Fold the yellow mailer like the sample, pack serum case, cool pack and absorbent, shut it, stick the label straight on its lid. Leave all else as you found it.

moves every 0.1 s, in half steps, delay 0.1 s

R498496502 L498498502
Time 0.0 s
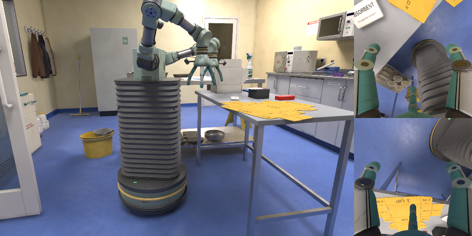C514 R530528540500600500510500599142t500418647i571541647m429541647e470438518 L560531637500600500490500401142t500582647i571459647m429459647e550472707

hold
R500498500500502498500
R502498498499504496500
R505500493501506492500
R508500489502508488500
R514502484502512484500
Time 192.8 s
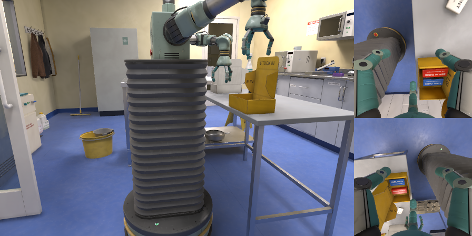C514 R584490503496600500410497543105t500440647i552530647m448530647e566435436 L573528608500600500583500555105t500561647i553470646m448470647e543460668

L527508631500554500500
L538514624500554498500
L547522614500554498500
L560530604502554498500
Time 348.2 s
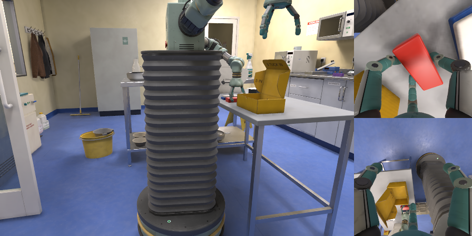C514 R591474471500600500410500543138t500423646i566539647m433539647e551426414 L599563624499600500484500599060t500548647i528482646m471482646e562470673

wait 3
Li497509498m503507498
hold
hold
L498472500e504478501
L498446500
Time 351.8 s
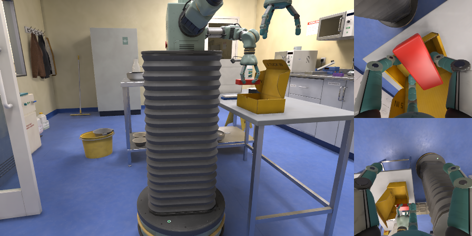C514 R591474471500600500410500543138t500423646i566539647m433539647e551426414 L600527568500600500484500599059t500548647i527482646m474482645e592452636

hold
hold
L499496504i498509498m501507499
L499496504
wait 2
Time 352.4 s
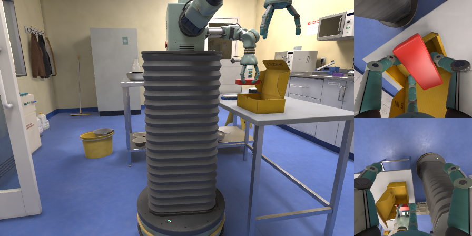C514 R591474471500600500410500543138t500423646i566539647m433539647e551426415 L600527568500600500484500599059t500548647i527482646m473482645e592452636

L527514508
L556530512500498500500
L579548515
L583558516
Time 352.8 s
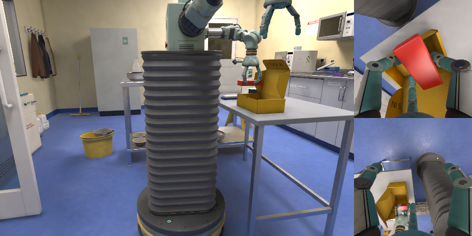C514 R591474471500600500410500543138t500423646i566539647m433539647e551426415 L605530569500600500484500599059t500548647i527482646m473482645e592453636

L570570512500498498500
L550584511e505556481
L529596506m500508499e503562481
L513602506e501566482
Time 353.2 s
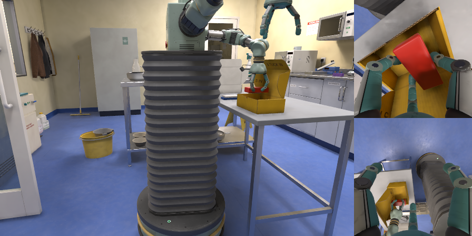C514 R591474471500600500410500543138t500423646i566539647m433539647e551426415 L616541570499600500483500599059t500548647i527482646m473482645e593460634

L505596503
L500586502
L498570502
L498556502
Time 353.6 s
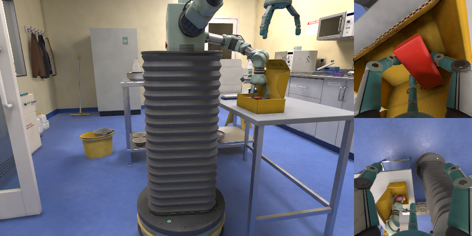C514 R591474471500600500410500543138t500423646i566539647m433539647e551426415 L617556571500600500483500598059t500549647i527483645m473483645e593469632

L496536503
hold
hold
hold
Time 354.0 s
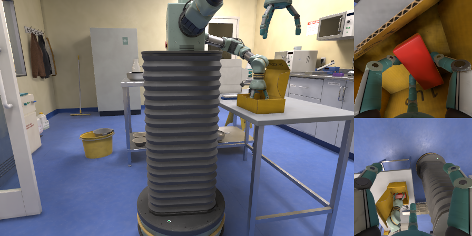C514 R591474471500600500410500543138t500423646i566539647m433539647e551426415 L617562571500600500483500598059t500549647i527483645m473483645e592475631

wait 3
L498496500
hold
hold
Lt500494499i499504499m500504499
Lt500499500i499500500m501500500
Lt500501500i501499500m499499500
Lt500502500i503499500m497499500
Lt500504500i504499500m496498500
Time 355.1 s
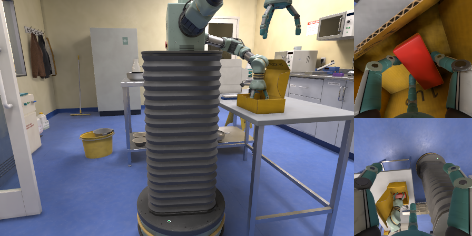C514 R591474471500600500410500543138t500423646i566539647m433539647e551426415 L617562571500600500483500598061t500551647i527481645m473482646e592475630

Lt500508500i513494501m488494501
Lt500510500i517492501m483491501
Lt500505500i515493501
Lt500499500m491496500
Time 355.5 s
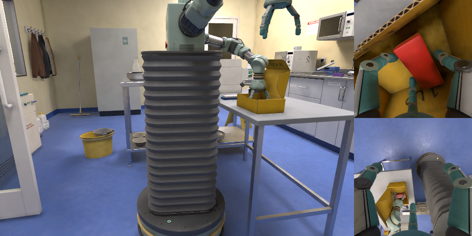C514 R591474471500600500410500543138t500423646i566539647m433539647e551426415 L617562571500600500483500598087t500560647i540475647m460475647e592475630

Lt500495500i504498500
Lt500495500i502499500
Lm499500500
L498486500i501500500
L496464501
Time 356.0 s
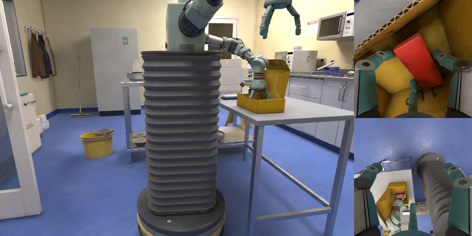C514 R591474471500600500410500543138t500423646i566539647m433539647e551426415 L617562571500600500483500598092t500555647i546473647m454473647e592475630

L498434500
L498410502
L494394501
L484384500
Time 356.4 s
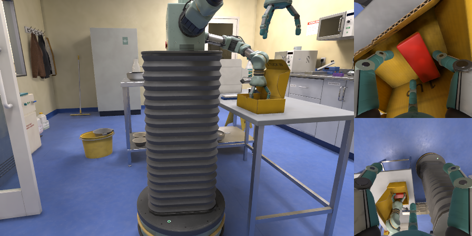C514 R591474471500600500410500543138t500423646i566539647m433539647e551426415 L617555570500600500483500598092t500555647i547473647m454473647e593470632

L465386495
L442396492e500432514
L421410487e497440508
L407422487e497448507
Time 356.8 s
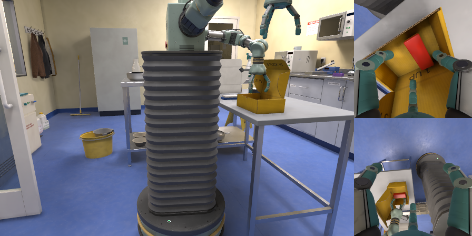C514 R591474471500600500410500543138t500423646i566539647m433539647e551426415 L613538570501600500483500598092t500555647i547473647m454473647e593459634

L413438488500500502500
L440460493
hold
hold
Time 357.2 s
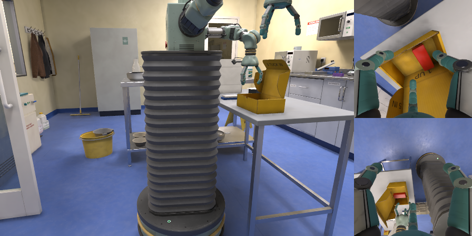C514 R591474471500600500410500543138t500423646i566539647m433539647e551426415 L601528568500600500483500598092t500555647i547473647m454473647e592452635

hold
hold
hold
L495458521t500506500i506497500m493496500
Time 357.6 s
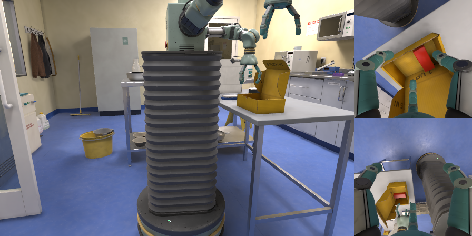C514 R591474471500600500410500543138t500423646i566539647m433539647e551426415 L600527567500600500483500598092t500555647i547473647m454473647e592452635

L494422541
L495388561i505497500
L493382576m498499500
L491392592
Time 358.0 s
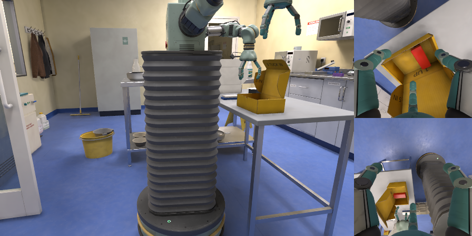C514 R591474471500600500410500543138t500423646i566539647m433539647e551426415 L600519572500600500483500598104t500560647i552470647m448470647e590446640

L492410608
L492438624
L491462635
L490482641e404490605
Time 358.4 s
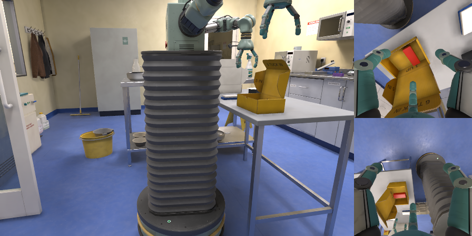C514 R591474471500600500410500543138t500423646i566539647m433539647e551426415 L599504587500600500483500598105t500561647i552470647m447470647e580436654

L489492645
L491496645
L489498645
L491504643
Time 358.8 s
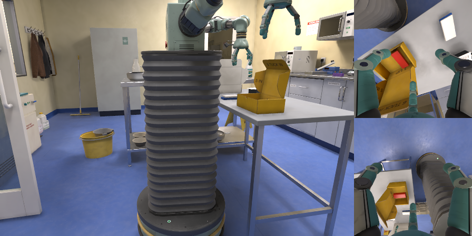C514 R591474471500600500410500543138t500423646i566539647m433539647e551426414 L598502608500600500483500598105t500561647i552470647m447470647e565436670

L490514641
L491538631
L491564619
L492590600
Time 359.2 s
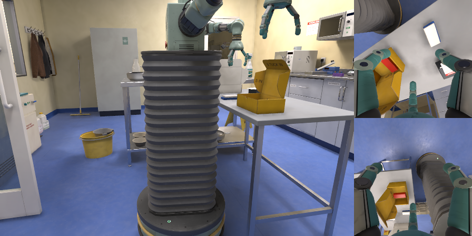C514 R591474471500600500410500543138t500423646i566539647m433539647e551426414 L597504630500600500483500598105t500561647i552470647m447470647e549439681

L494610582e463550524
L495622565e478548515
L496630553
L495632547
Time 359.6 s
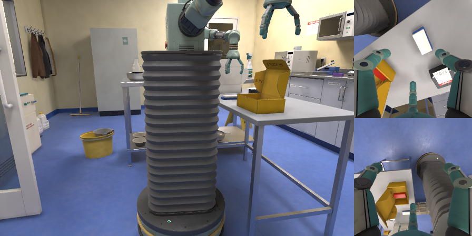C514 R591474471500600500410500543138t500423646i566539647m433539647e551426415 L596519644499600500483500598105t500561647i552470647m447470647e542447686

L494628543
L494594531
hold
hold
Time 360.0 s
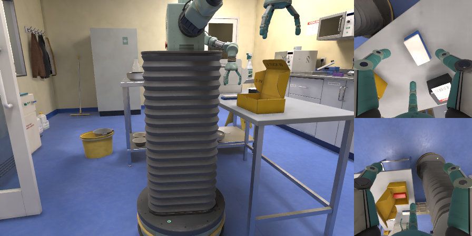C514 R591474471500600500410500543138t500423646i566539647m433539647e551426415 L596539651499600500483500598105t500561647i552470647m447470647e541455687

hold
hold
L498498498
hold
hold
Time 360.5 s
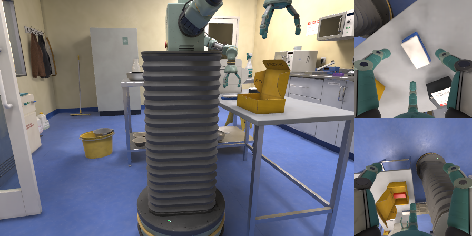C514 R591474471500600500410500543138t500423646i566539647m433539647e551426415 L596542651500600500483500598105t500561647i552470647m447470647e541456687

hold
L500498498
hold
hold
L498498498
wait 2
L499526494
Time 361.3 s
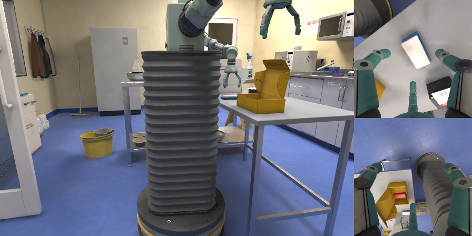C514 R591474471500600500410500543138t500423646i566539647m433539647e551426415 L596542651500600500483500598105t500561647i552470647m447470647e541456687

L501554490
L500574486
L500578488e532530485
L499572490
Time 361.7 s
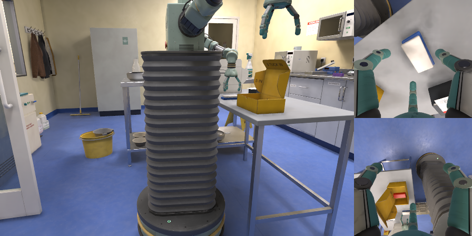C514 R591474471500600500410500543138t500423646i566539647m433539647e551426415 L596550650499600500483500598105t500561647i552470647m447470647e544459686

L497566494
L497560496
L498556498
L498540500
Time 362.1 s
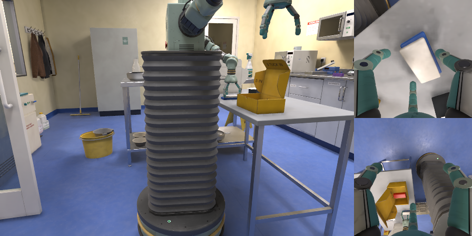C514 R591474471500600500410500543138t500423646i566539647m433539647e551426415 L596560649499600500483500598105t500561647i552470647m447470647e547463684

hold
hold
hold
hold
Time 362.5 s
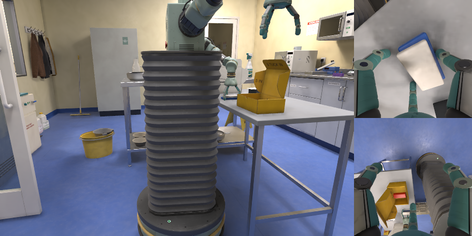C514 R591474471500600500410500543138t500423646i566539647m433539647e551426415 L596564649500600500483500598105t500561647i552470647m447470647e549466683

Lt500494500i497502500m503502500
L498498500t500486500i490506500m510506500
Lt500499500m510506500
Li490506500m510506500
Li490506500m510506500
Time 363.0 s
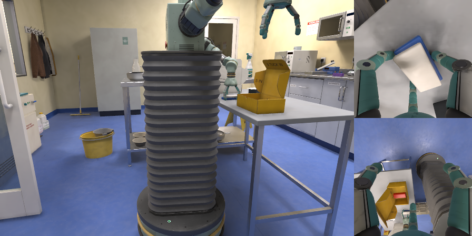C514 R591474471500600500410500543138t500423646i566539647m433539647e551426415 L596565649500600500483500598088t500554647i544475647m456475647e549466683

Li490506500m510506500
Lt500495499i496502499m504502499
Lt500488499i493504498m507504498
Lt500485499i490506497m510506497
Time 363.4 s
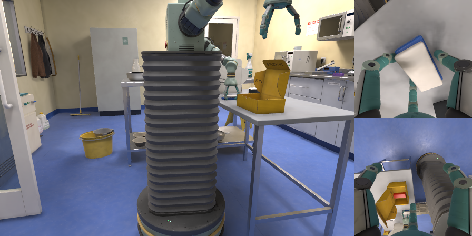C514 R591474471500600500410500543138t500423646i566539647m433539647e551426415 L596564649500600500483500598075t500556646i535480646m465480646e549466683

Lt500488500i490506498m510506498
Lt500488499i491507498m509506498
L498496502t500488499m507507499
Lt500488499i494507499
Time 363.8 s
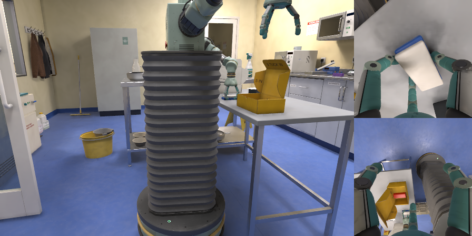C514 R591474471500600500410500543138t500423646i566539647m433539647e551426415 L596564649500600500483500598063t500550646i529481645m471481645e549466683

L497498505i495508499m504508499
L497498505
L497498507
hold
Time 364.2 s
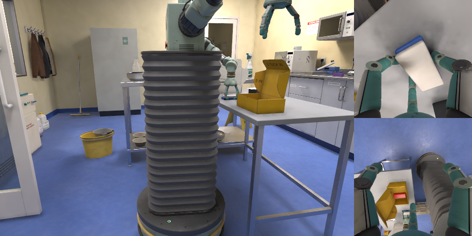C514 R591474471500600500410500543138t500423646i566539647m433539647e551426415 L596564650500600500483500598063t500550646i528481646m471481646e548466683

L497498505i497508498m504508498
L497498505
hold
hold
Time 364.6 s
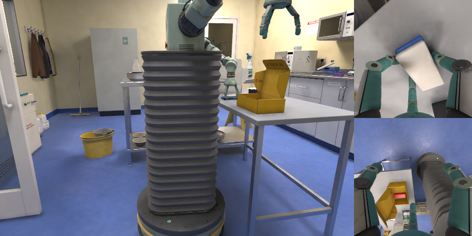C514 R591474471500600500410500543138t500423646i566539647m433539647e551426415 L596564650500600500483500598063t500550647i529481646m471481646e548466683

Lm503509499
hold
Li498508499m502509499
hold
hold
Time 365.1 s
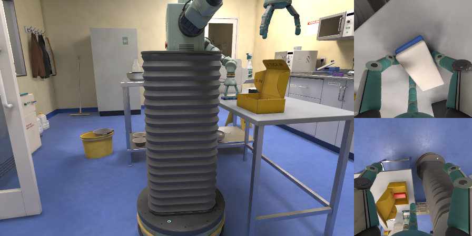C514 R591474471500600500410500543138t500423646i566539647m433539647e551426415 L596564651500600500483500598063t500551647i528482646m471482646e547466683

hold
hold
hold
L498476500i499509499
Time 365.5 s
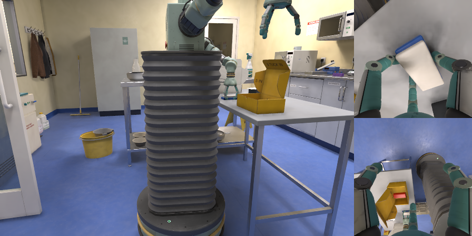C514 R591474471500600500410500543138t500423646i566539647m433539647e551426415 L596564651500600500483500598063t500551647i529482646m471482646e547466683

L498454500
L500432500
L498422498
L499412492
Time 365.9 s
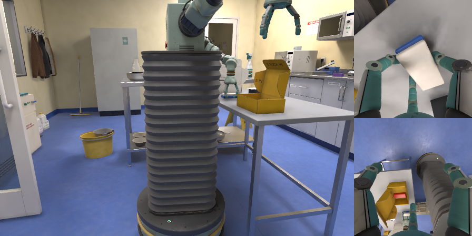C514 R591474471500600500410500543138t500423646i566539647m433539647e551426415 L596560651500600500483500598063t500551647i529482646m471482646e546464684

L498404486e491454507
L500388476
L501374465
L502362457
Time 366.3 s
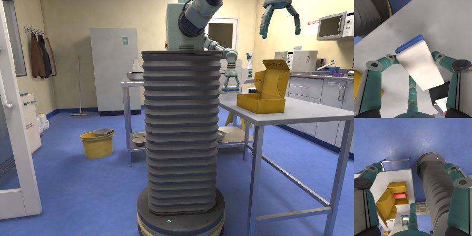C514 R591474471500600500410500543138t500423646i566539647m433539647e551426415 L596546649500600500483500598063t500551647i529482646m471482646e543458686

L501356451
L500356447
L501360439
L503374423e542436472
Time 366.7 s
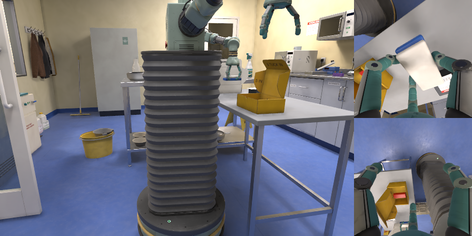C514 R591474471500600500410500543138t500423646i566539647m433539647e551426415 L597525643500600500482500598063t500551647i529482646m471482646e543449685

L504388406
L507414386
L507436372
L508462359
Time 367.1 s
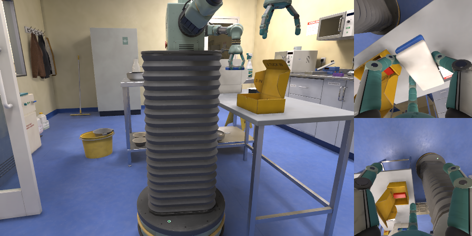C514 R591474471500600500410500543138t500423646i566539647m433539647e551426415 L598508630500600500483500598063t500551647i529482646m471482646e550440681

L509480353
L508490351e609484405
L508496351e606488397
L508496351
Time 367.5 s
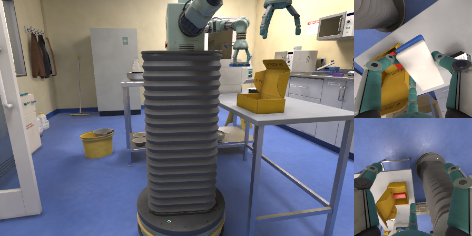C514 R591474471500600500410500543138t500423646i566539647m433539647e551426415 L599503608499600501483499598063t500551647i529482646m471482646e566436669

L506498351
L506500351
L507506353
L508520359
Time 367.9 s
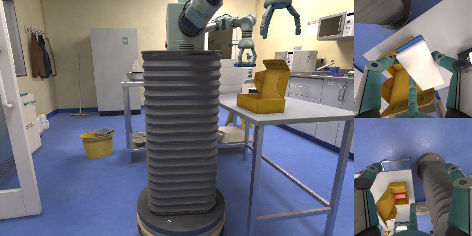C514 R591474471500600500410500543138t500423646i566539647m433539647e551426414 L601503585499600501483499598063t500551647i529482646m471482646e581435652

L507534370
L505550386
L504562402
L503574421
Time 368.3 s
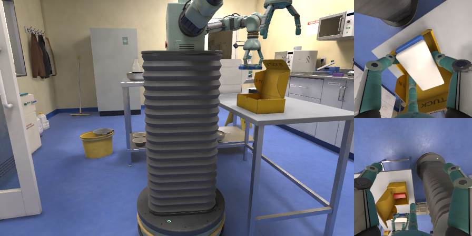C514 R591474471500600500410500543138t500423646i566539647m433539647e551426414 L603508564499600501483499598063t500551647i529482646m471482646e592438633

L502582431
L503586437
L502584443
L500564460e511542454
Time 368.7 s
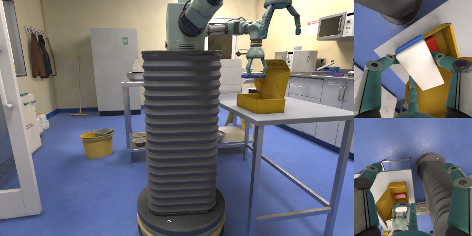C514 R591474471500600500410500543138t500423646i566539647m433539647e551426415 L603520552499600500483499598063t500551647i529482646m471482646e597447621

hold
hold
hold
hold
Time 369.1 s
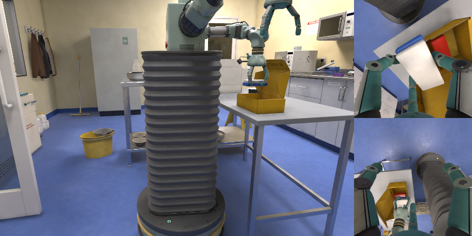C514 R591474471500600500410500543138t500423646i566539647m433539647e551426415 L604528547499600500483500598063t500551647i529482646m471482646e598453615

hold
hold
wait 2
L498496502
hold
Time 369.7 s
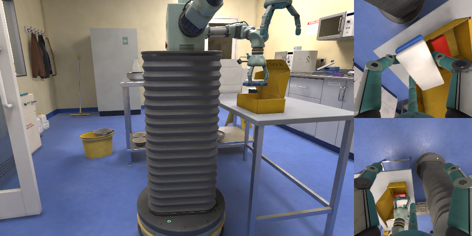C514 R591474471500600500410500543138t500423646i566539647m433539647e551426415 L604528547500600500483500598063t500551647i529482646m471482646e598453615

hold
L523510507
L548524507
L570536510m501508498
L578544509
L572554510
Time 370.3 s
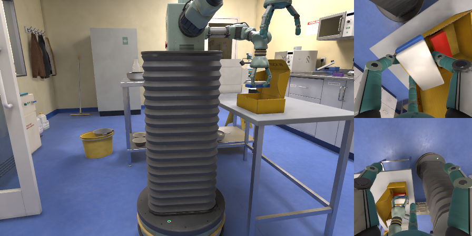C514 R591474471500600500410500543138t500423646i566539647m433539647e551426415 L609531548499600500483500598063t500551647i529482646m471482646e598454615

L558566510
L539578506
L521588505
L508592503
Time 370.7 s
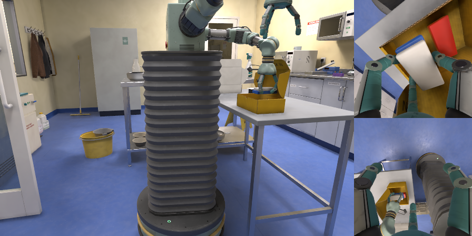C514 R591474471500600500410500543138t500423646i566539647m433539647e551426415 L620541549499600500483500598063t500551647i529482646m471482645e598461613

L503592504
L500578502
L498564502
L498550502
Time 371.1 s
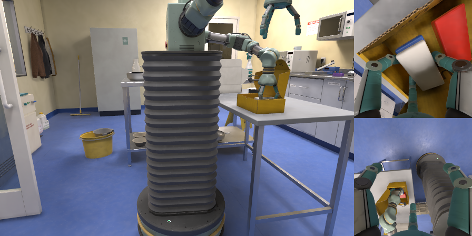C514 R591474471500600500410500543138t500423646i566539647m433539647e551426415 L621555549499600500483500598063t500551647i529482646m471482645e597471610

L498540502
L498526502
hold
hold
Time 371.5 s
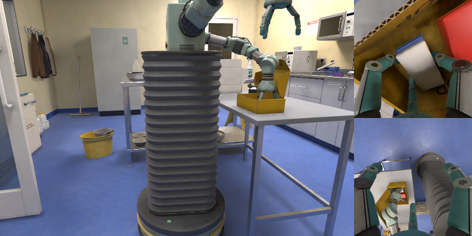C514 R591474471500600500410500543138t500423646i566539647m433539647e551426415 L621563549499600500483500598063t500551647i529482646m471482645e597476609

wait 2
L498498502t500494499i499504499m500504499
Lt500501500i499500500m501500500
Lt500501500i501499500m499499500
Lt500502500i503499500m497499500
Lt500503500i505498500m496498500
